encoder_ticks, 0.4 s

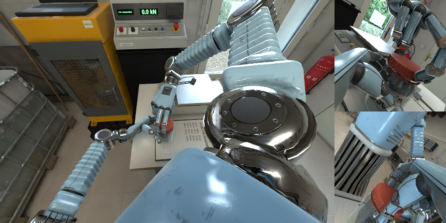R joints 73 91 -109 96 161 -76 -130, 282 -285 147, -9 18 -98, -38 90 20, 75, tips 16 45 128, 26 136 128, 7 137 127, -9 62 59, -22 62 52. L joints 43 0 -56 56 121 -61 -27, 284 -276 89, -91 -24 -34, -22 97 -9, 79, tips 14 -40 128, 24 -136 129, 6 -134 128, -12 -131 123, -28 -134 107. Torso joints 497. Camera 74 -59 582, 42 -49 -76, -76 -65 0
2878,3084,808,3140,3879,1179,569,75,16,45,128,26,136,128,7,137,127,-9,62,59,-22,62,52,2538,2050,1413,2680,3422,1355,1745,79,14,-40,128,24,-136,129,6,-134,128,-12,-131,123,-28,-134,107,497

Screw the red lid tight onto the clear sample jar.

2650,3175,1024,3214,3918,1289,624,60,17,62,128,25,119,128,7,122,126,-10,64,58,-22,63,50,2539,2051,1412,2684,3422,1359,1748,64,16,-55,129,23,-118,129,5,-126,128,-11,-128,123,-28,-134,107,498
